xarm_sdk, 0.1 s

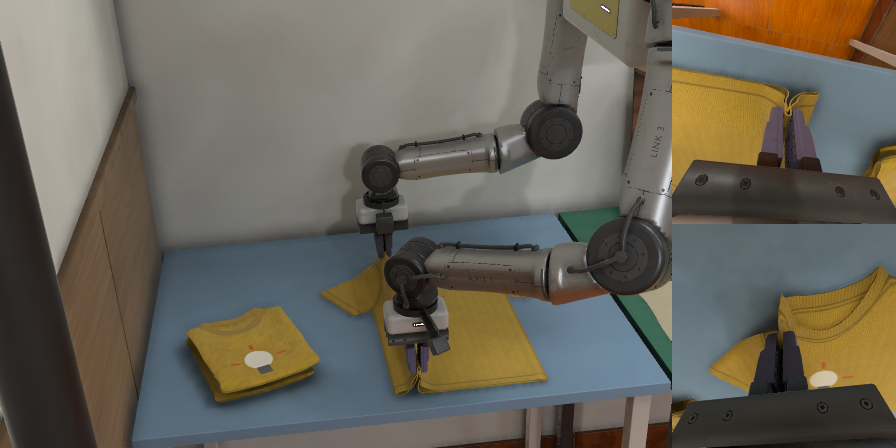R 408 -204 53, 0 0 -100, -100 0 0, 4. L 407 178 54, 1 0 -100, 100 0 1, 7. Base. Camera 588 1344 907, -5 -89 -45, -99 9 -7
right.set_servo_cartesian([407.7, -204.0, 53.4, 179.9, 0.1, -89.9])
right.set_gripper_position(37)
left.set_servo_cartesian([407.4, 177.8, 54.0, 179.6, -0.1, 89.8])
left.set_gripper_position(65)
base.move(0.0, 0.0, 0.0)

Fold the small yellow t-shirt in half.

right.set_servo_cartesian([392.7, -203.5, 68.4, 179.8, 0.0, -89.8])
right.set_gripper_position(10)
left.set_servo_cartesian([392.5, 178.3, 69.0, 179.9, -0.1, 89.9])
left.set_gripper_position(73)
base.move(-0.2, 0.0, 0.0)
